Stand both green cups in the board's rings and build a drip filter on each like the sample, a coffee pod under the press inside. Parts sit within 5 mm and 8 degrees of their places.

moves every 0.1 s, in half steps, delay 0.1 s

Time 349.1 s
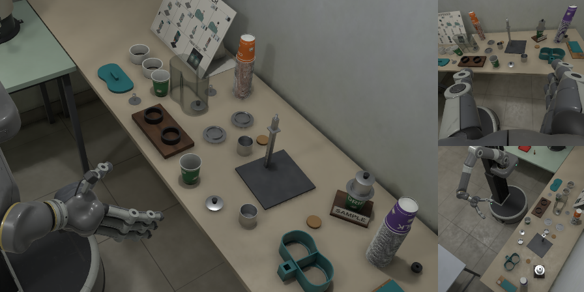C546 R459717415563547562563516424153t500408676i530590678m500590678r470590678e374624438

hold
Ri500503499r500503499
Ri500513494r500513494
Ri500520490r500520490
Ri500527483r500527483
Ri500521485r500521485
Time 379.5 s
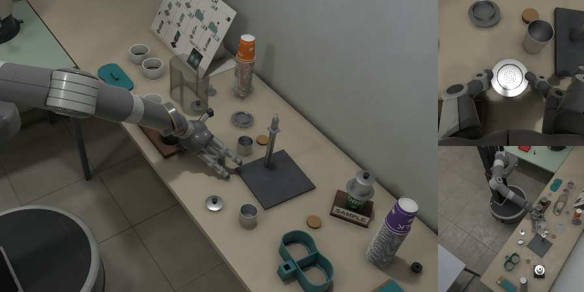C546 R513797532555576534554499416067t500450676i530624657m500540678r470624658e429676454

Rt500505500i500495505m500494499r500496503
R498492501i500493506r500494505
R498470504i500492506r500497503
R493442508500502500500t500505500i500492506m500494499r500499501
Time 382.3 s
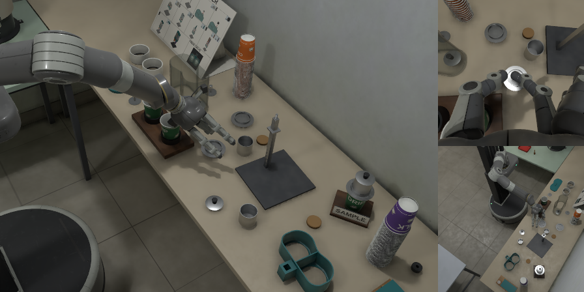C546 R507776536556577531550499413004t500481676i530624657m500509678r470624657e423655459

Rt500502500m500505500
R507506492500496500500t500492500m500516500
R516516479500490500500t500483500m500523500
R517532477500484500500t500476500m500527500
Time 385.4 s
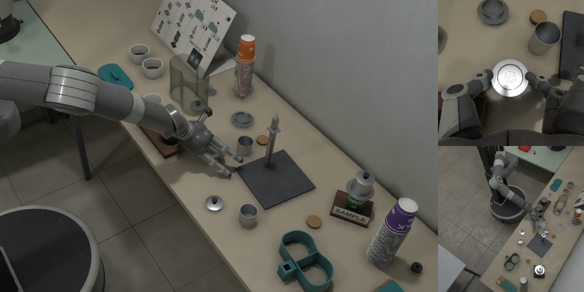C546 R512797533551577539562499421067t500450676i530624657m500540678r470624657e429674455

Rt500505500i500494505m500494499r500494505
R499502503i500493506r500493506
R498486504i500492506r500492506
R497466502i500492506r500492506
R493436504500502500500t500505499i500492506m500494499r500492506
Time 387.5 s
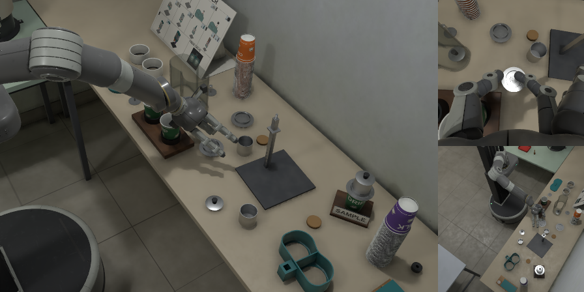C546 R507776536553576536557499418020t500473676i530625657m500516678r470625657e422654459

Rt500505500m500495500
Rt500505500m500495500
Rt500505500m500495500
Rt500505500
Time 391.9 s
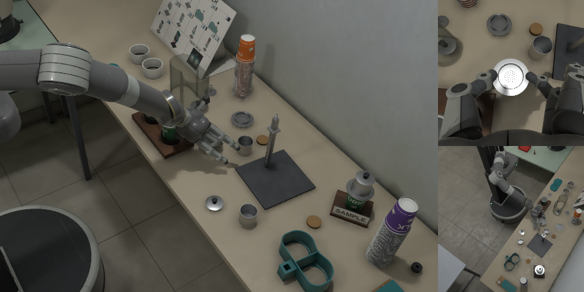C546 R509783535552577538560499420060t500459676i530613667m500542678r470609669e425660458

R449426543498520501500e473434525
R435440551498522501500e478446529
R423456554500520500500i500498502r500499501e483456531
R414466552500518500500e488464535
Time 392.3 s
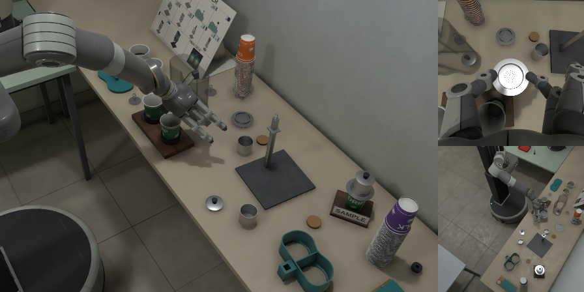C546 R498766544556577530548499412060t500459676i530614666m500542678r470606670e419645463

R411476549500516500500e491470540
R409484550498516501500i500500499e494474545
R409492546498514501500
R408500544500510500500i500499500
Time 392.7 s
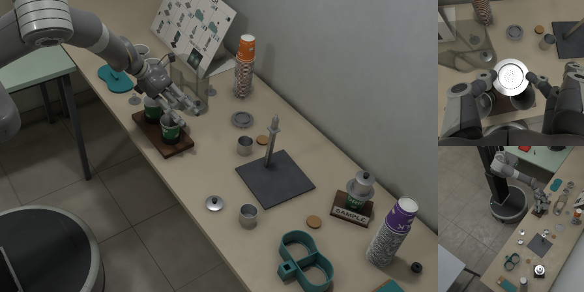C546 R479760554560577523536499407060t500459676i530611668m500542678r470605671e417638471

R415510540500508500500i500494503
R425520534498506501500e519510549
R448526526
R470528515500502500500
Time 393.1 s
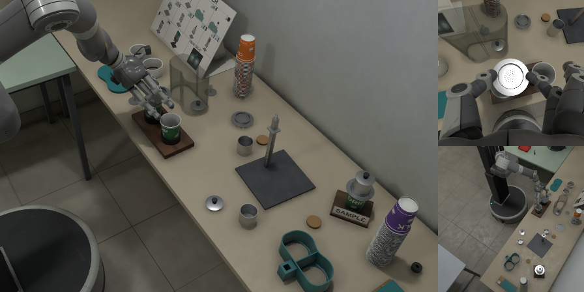C546 R461762562561577518530499405060t500459676i530607670m500542678r470605671e418637482

R488518507
R496506505
hold
hold
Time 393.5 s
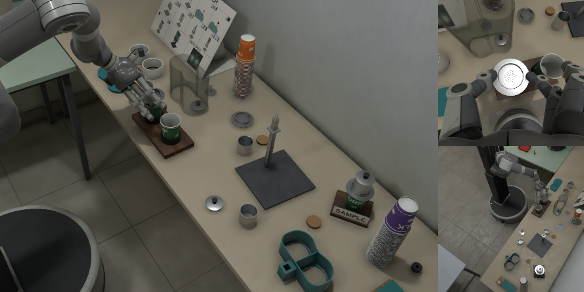C546 R457766564562577518529499404060t500459676i530605670m500542678r470605671e421640486

R502504499
R503510501
R501514502
R500514500
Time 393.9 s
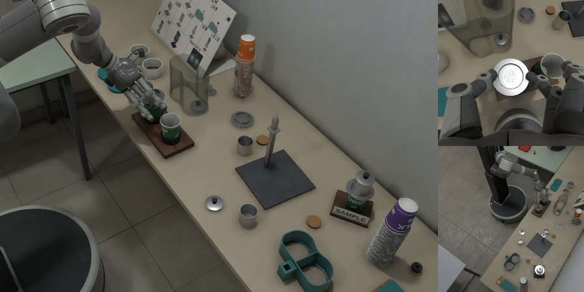C546 R457767564562577518529499404060t500459676i530605670m500542678r470605671e422641486

R500512500
R500510500
hold
hold
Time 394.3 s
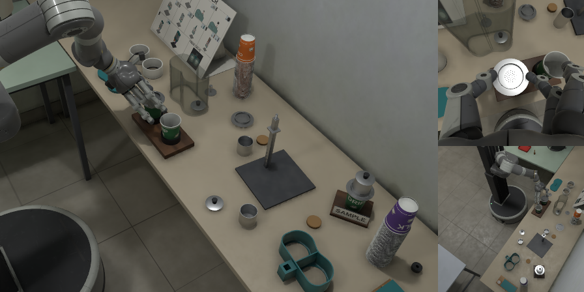C546 R457770565561577518529499404060t500459676i530605670m500542678r470605671e424644487

hold
Rt500503499i500502500m500494499r500502499
Rt500499500i500508495m500499500r500509494
Rt500494500i500516489m500503500r500515489
Rt500492500i500515488m500505500r500515489
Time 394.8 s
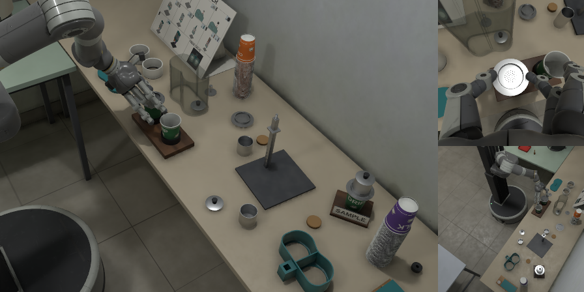C546 R457770565561577518529499404061t500458676i530610668m500542678r470610668e424644487

Rt500492500i500511491m500505500r500512491
Rt500493500m500504500
Rt500497500m500502500
Rt500499500
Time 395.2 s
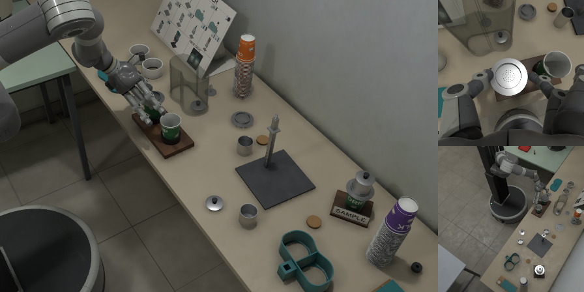C546 R457770565561577518529499404073t500450676i530624657m500547678r470624658e424644487

R511490498t500501500
R528474493r500502498e484482484
R554466485499504498500e482480476
R578468476500510496500e487486477
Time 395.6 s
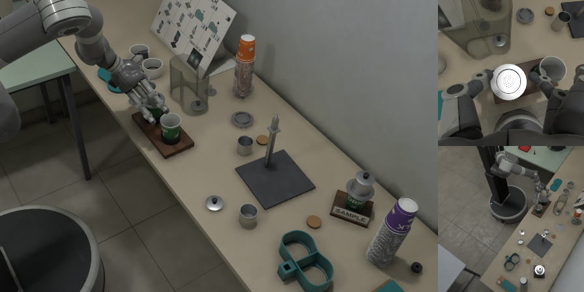C546 R461767563562577517529498404074t500450676i530624657m500547678r470623658e422642485

R593478469500514493500e496498486
R598490466499518491500e508510493
R599500464498522489500e517524502
R598510462500526488500e524534509
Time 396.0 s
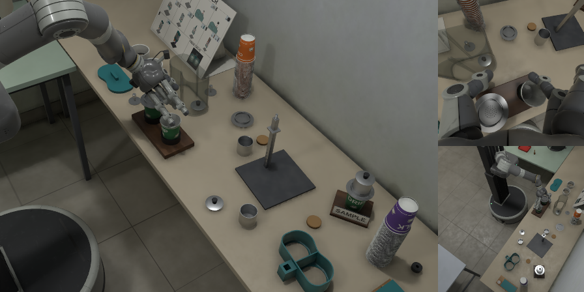C546 R482763557567573509517497401074t500450676i530624657m500547678r470623659e422641482

R596516463499526487500e529542514
R596520463498528485500e533550520
R595524464498530485500e534554527
R593530465498530485500e533560529
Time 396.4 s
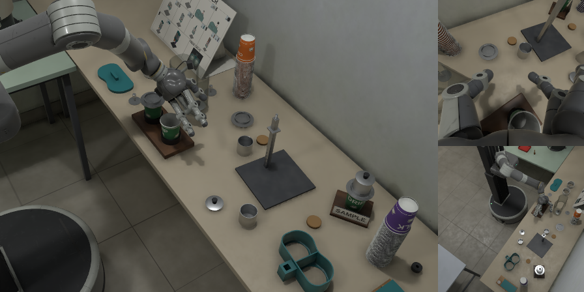C546 R504766548574567494496496400074t500450676i530624657m500547678r470623659e427650484

R592534463500530484500e532566535
R592538463500530484500e531572538
R587538466498530485500e528576541
R579538468499526487500e525580536
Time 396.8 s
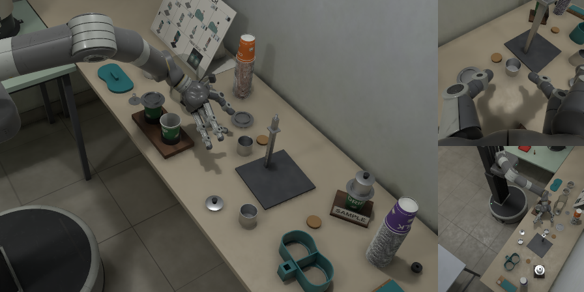C546 R524774539578559476473497404074t500450676i530624657m500547678r470623659e434664491

R566534474498520489500
R548526479499512491500
R527518491500506496500
R510508497
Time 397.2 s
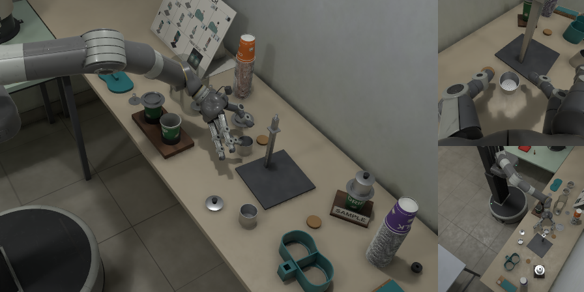C546 R537780534577553466460499408074t500450676i530624657m500547678r470623659e438678498

hold
hold
hold
R501518502501500497500t500502500i500500501m500497500r500501499
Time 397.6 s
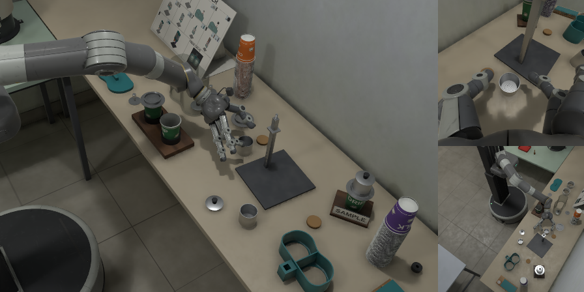C546 R538781534577553465460499408074t500450676i530624657m500547678r470623659e438680498

R501538502t500504500i500496504m500493500r500498501
R501548502t500502500i500500501m500497500r500502498
R499544503i500501499m500501500r500505496
R498534501r500505496
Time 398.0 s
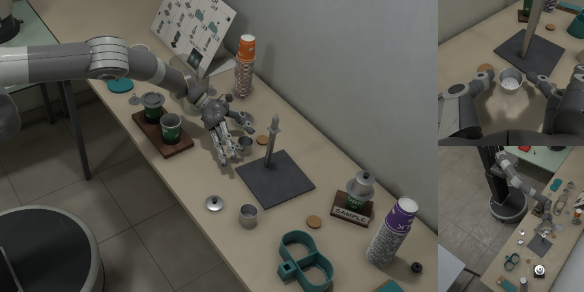C546 R538789534578553465460499409067t500453676i530624658m500543678r470620662e439685500

R500524500r500504496
R500512500i500503497
Rr500502498
Rr500504496
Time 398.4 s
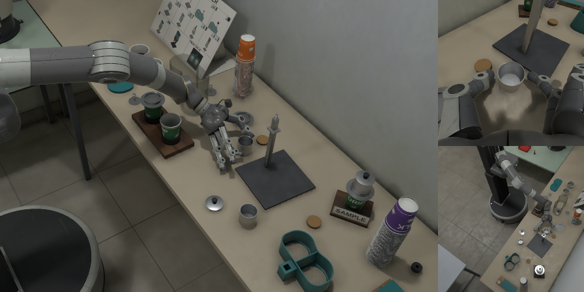C546 R538793534578552465460499409069t500453676i530622659m500545678r470622660e440689502

hold
Rt500504500i500503497m500496500r500503498
Rt500505500m500495500
Rt500505500m500495500
Rt500505500i500503497m500495500
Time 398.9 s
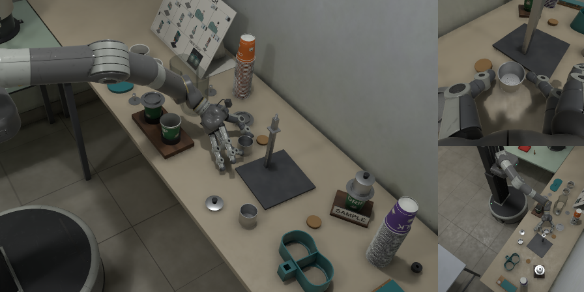C546 R538793534578553465460499408063t500456676i530622660m500542678r470624658e440689502

Rt500505500m500495500
Rt500505500m500495500
Rt500505500m500495500
Rt500505500m500495500
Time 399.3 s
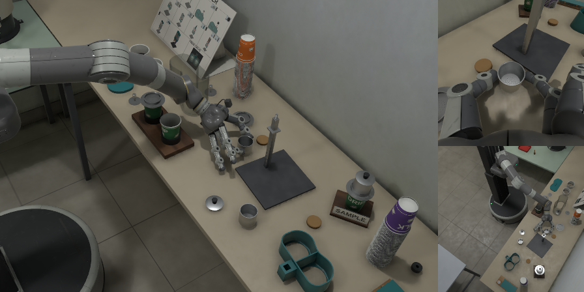C546 R538793534578553465460499408052t500461676i530621660m500536678r470624657e440689502

Rt500501500m500498500
Rt500504499i500502498m500494499r500497503
R498496501i500498501m500493498r500493506
R494480506500498500500t500505499i500496503m500492498r500493506e499486491
R484458512500496500500i500497502r500492506e497466483
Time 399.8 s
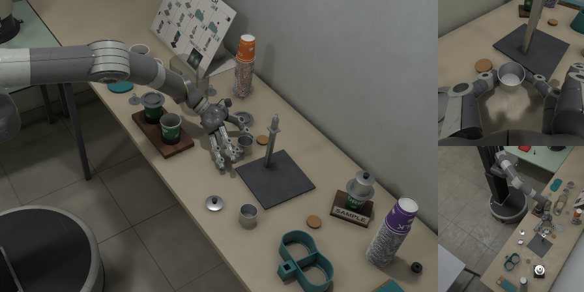C546 R538793534578553466460499408050t500462676i530617664m500535678r470620661e439689502

R465438516500490500500i500499500m500493499r500492506
R450426522500486500500r500492506
R436426525500480500500r500493505
R425432527500476500500e477414467
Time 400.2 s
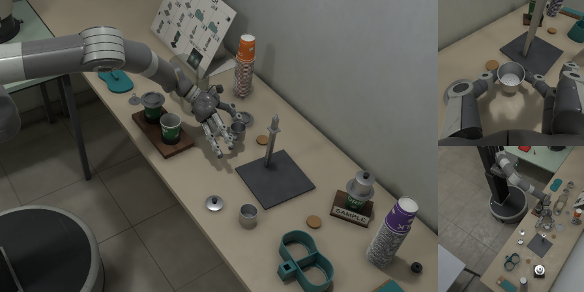C546 R529779539581552473468500405050t500462676i530609669m500535678r470611668e438676497

R418440526500474500500e473422465
R415446528500472500500e470428469
R410454529500472500500e470434471
R409458530500472500500e470440476
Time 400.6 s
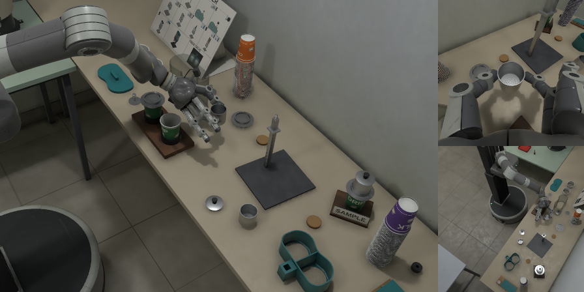C546 R511766545585552490489500401050t500462676i530609670m500535678r470608670e432659490

R409466530499472503500e470448480
R407472531499472503500e471454482
R403476533500474500500e475462489
R403480533500476500500e478470494
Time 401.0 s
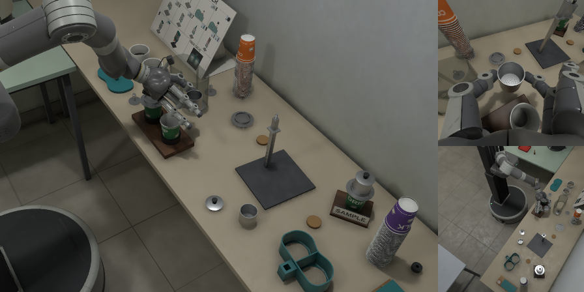C546 R490759552585553508510499400050t500462676i530609670m500535678r470608670e425646485

R402488534500478500500
R404496534500480500500
R411504533500484500500
R421510532500490500500e512512528
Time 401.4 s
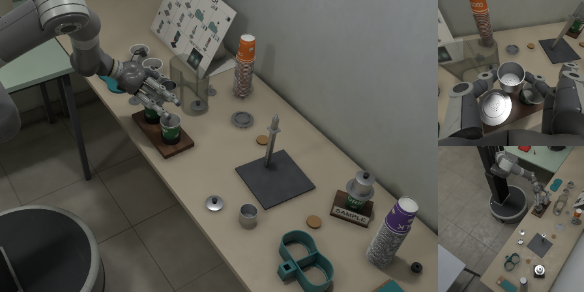C546 R469756559582553521525499403050t500462676i530609670m500535678r470608670e422641486

R439514526500494500500e517520525
R457516518
R479510508
hold
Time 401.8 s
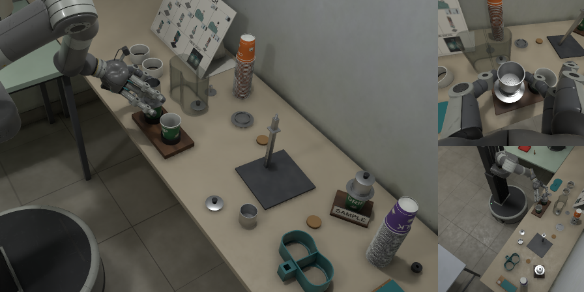C546 R457759564581553524529499404050t500462676i530609670m500535678r470608670e424644491

R500500500
hold
hold
R500506500
R500512500
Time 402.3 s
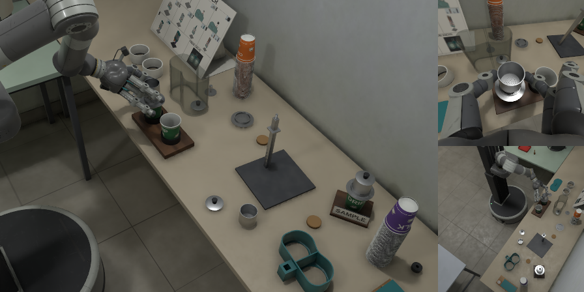C546 R457759564581553524529499404050t500462676i530609670m500535678r470608670e425645492

R500516500
R500514500
R500514500
R500512500
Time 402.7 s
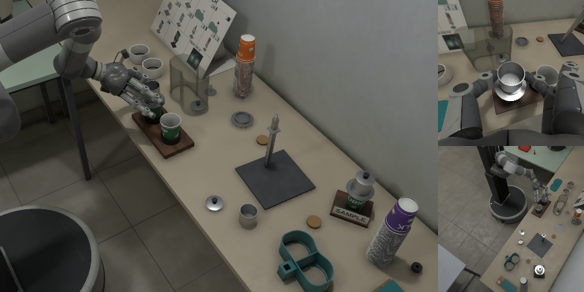C546 R457762564581553524529499404050t500462676i530609670m500535678r470608670e427648493

R500510500
R500506500
hold
hold
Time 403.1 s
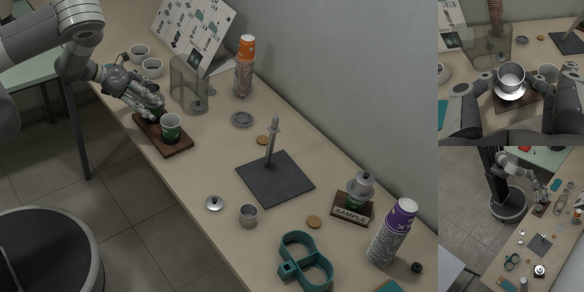C546 R457765564581553524529499404050t500462676i530609670m500535678r470608670e428650494

Rt500504499i500504497m500495499r500499500
Rt500501500i500502499m500498500r500499500
Rt500499500i500501500m500501500r500501500
Rt500498500m500502500
Rt500496500m500503500
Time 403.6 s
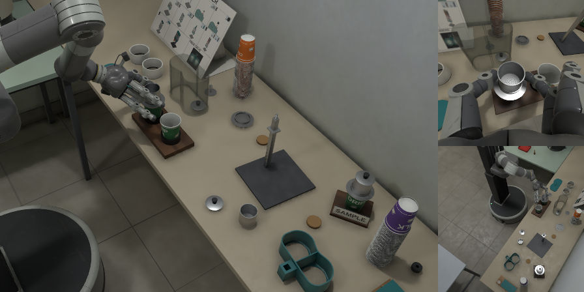C546 R457765564581553524529499404052t500461676i530609670m500536679r470609669e428650494

Rt500495500m500504500
Rt500490500i500508494m500510500r500505496
Ri500511491r500510492
Ri500509493r500511491
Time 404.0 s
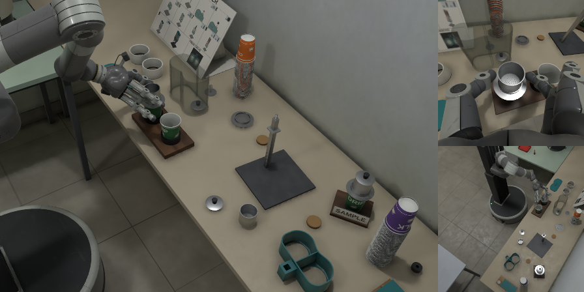C546 R457765564581553524529499404065t500455676i530610669m500543679r470611668e428650494

Rr500511491
R500498500i500512490
R508478502501500502500i500510491r500505496
R523456503i500509492
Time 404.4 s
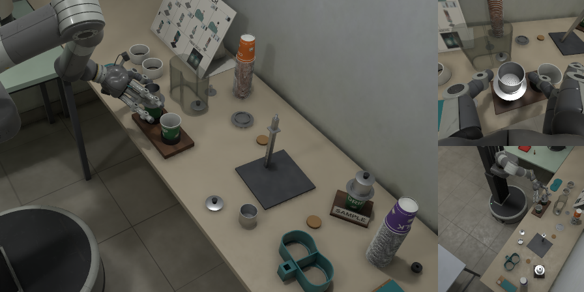C546 R457764564581553524529499404073t500451676i530618663m500547678r470623659e428650494

R547442501499498505500i500505496e456434463
R570442501497498511500i500503497e449432456
R589456502496496514500i500505496e456448463
R597472504495494515500e471470473
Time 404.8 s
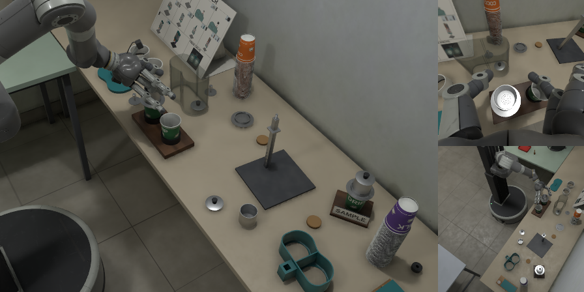C546 R469753565578557524530500405073t500451676i530622660m500547678r470625657e419637487

R601484504495494515500e488490484
R604494504496496514500e501502497
R602502505496496514500e512512509
R602508508496496514500e518520520
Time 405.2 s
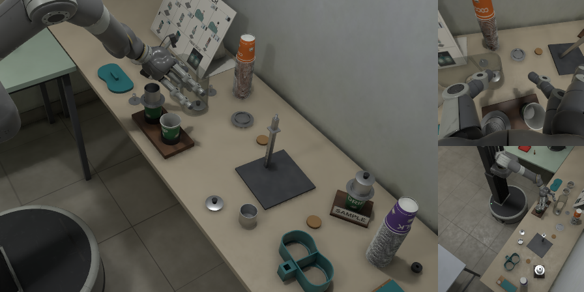C546 R491750566571566524533499406073t500451676i530624657m500547678r470625657e416634484

R602516508497498511500e526528529
R600522509496498509500e530536536
R597532511496498509500e534546538
R592540511498498508500e538556538
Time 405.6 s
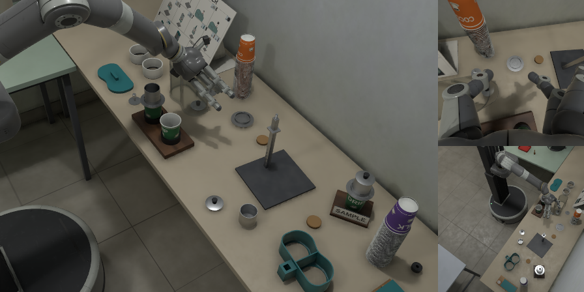C546 R513754569565572524535499406073t500451676i530625657m500547678r470625657e421640490

R585554511497498506500e542570533
R577566509498498504500
R564580507498500504500
R550588503
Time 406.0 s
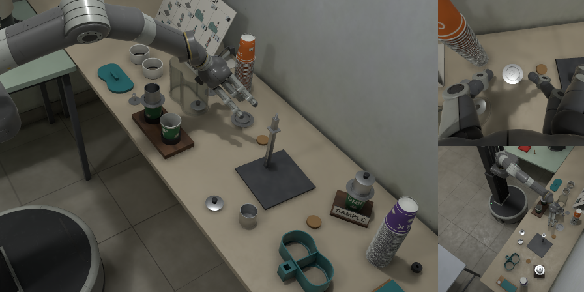C546 R531766571561576524537500407073t500451676i530625657m500547678r470625657e430655497

R532590503
R519584501500500500500
R511568498
R504550500
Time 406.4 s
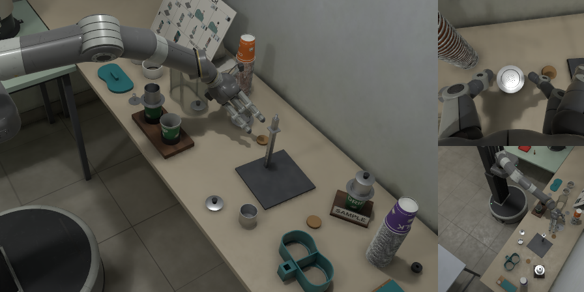C546 R538784572560577524537500407073t500451676i530625657m500547678r470625657e436672502

R500528500
R499510498
hold
hold
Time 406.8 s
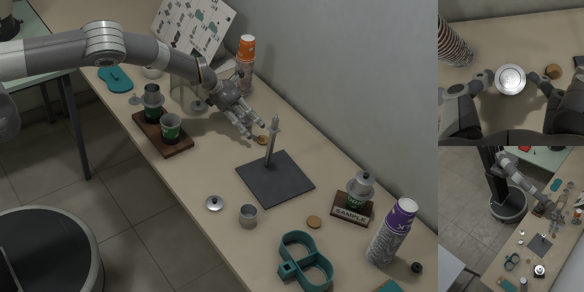C546 R539789572560577523537500407073t500451676i530625657m500547678r470625657e437677503

R500522500e503518498
R500542500e506534503
R500544500e505532504
R500530500
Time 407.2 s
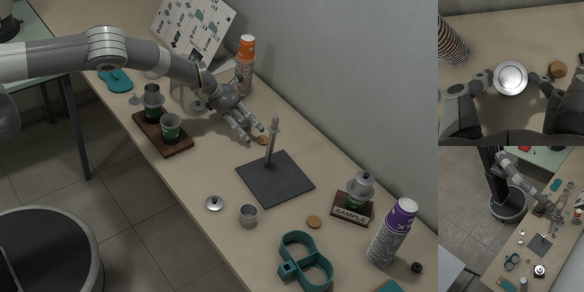C546 R538795572560577523537499407073t500451676i530625657m500547678r470625657e438680504

R500514500
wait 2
Rt500501500m500498500
Rt500504499i500497503m500493499r500497502
R500498500i500493506r500494505
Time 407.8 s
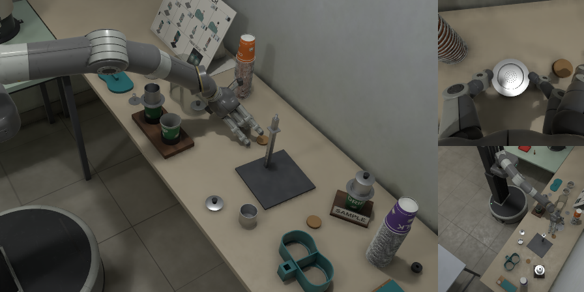C546 R538797572560577523537500407073t500451676i530625657m500547678r470625657e439683504

R494480497t500505499i500493506r500493506
R488456491t500505500i500494505m500494500r500492506
R479432480500498500500t500505500i500494504m500495500r500492506
R469420470498496501500t500505500m500495500r500493505
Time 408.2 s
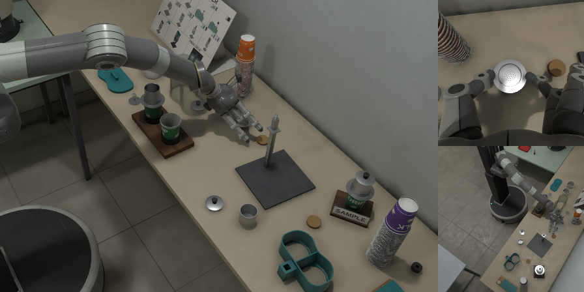C546 R537791570560576524537499407061t500456675i530617664m500540678r470615664e438679503

R456422456498494501500t500504500i500509492m500496500r500510492e474412443
R444430447500492500500t500504500m500496500
R451454455501492502500t500504500m500496500r500511491
R475482480t500504500m500496500
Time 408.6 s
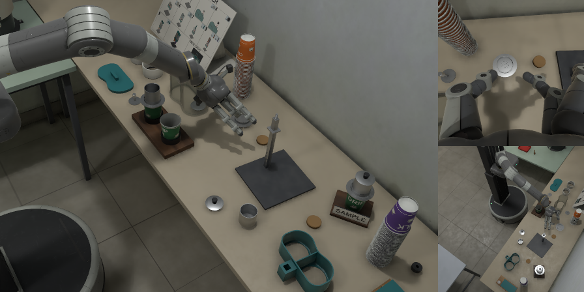C546 R527775560560576526541499409052t500460675i530623658m500535678r470622659e433660491

Rt500504500m500496500
Rt500504500m500496500
Rt500504500m500496500
Rt500504500m500496500
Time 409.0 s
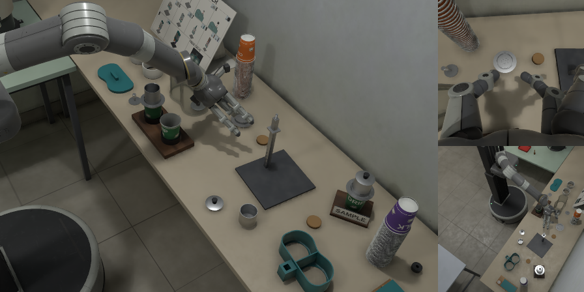C546 R525774560558577527542499409042t500464675i530624657m500530678r470625657e431656489

Rt500504500m500496500
Rt500504500m500496500
Rt500504501m500496501
Rt500504501m500496501
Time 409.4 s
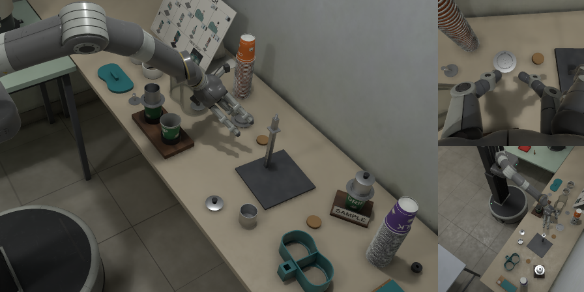C546 R525774559558577527542499409033t500469675i530624657m500525678r470625657e431656489

Rt500504500m500496500
Rt500505500m500494500
Rt500506500m500494500
Rt500505500m500495500
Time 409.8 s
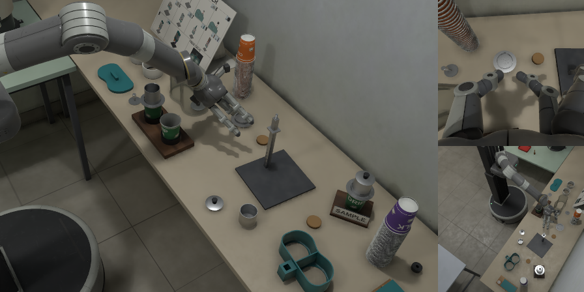C546 R525774559558577527542499409023t500474676i530624657m500520678r470625657e431656489

Rt500505500m500494500
Rt500505500m500494500
Rt500505500m500494500
Rt500505500m500494500
